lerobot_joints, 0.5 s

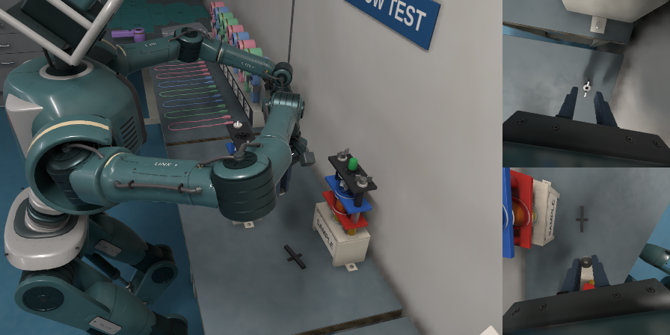R joints 106 40 -103 105 -78 85 -56, 446 -157 175, 0 0 -100, -88 -48 0, 20. L joints 90 32 -109 57 -79 74 -71, 596 282 48, 0 0 -100, 100 -7 0, 31. Torso joints 325. Base. Camera 159 -887 790, 23 78 -58, 96 -27 3
{"right_j1.pos": 106.4, "right_j2.pos": 40.0, "right_j3.pos": -102.9, "right_j4.pos": 104.6, "right_j5.pos": -78.4, "right_j6.pos": 84.8, "right_j7.pos": -55.9, "right_grip.pos": 19, "left_j1.pos": 89.9, "left_j2.pos": 32.2, "left_j3.pos": -108.7, "left_j4.pos": 56.9, "left_j5.pos": -79.4, "left_j6.pos": 74.5, "left_j7.pos": -70.9, "left_grip.pos": 28, "t1.pos": 325.1, "forward.pos": 0.0, "left.pos": 0.0, "turn_left.pos": 0.0}

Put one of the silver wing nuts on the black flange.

{"right_j1.pos": 115.3, "right_j2.pos": 30.2, "right_j3.pos": -96.1, "right_j4.pos": 101.8, "right_j5.pos": -67.1, "right_j6.pos": 92.3, "right_j7.pos": -49.0, "right_grip.pos": 11, "left_j1.pos": 90.1, "left_j2.pos": 32.3, "left_j3.pos": -108.7, "left_j4.pos": 57.0, "left_j5.pos": -79.3, "left_j6.pos": 74.7, "left_j7.pos": -70.9, "left_grip.pos": 28, "t1.pos": 323.1, "forward.pos": -0.1, "left.pos": 0.0, "turn_left.pos": 0.0}
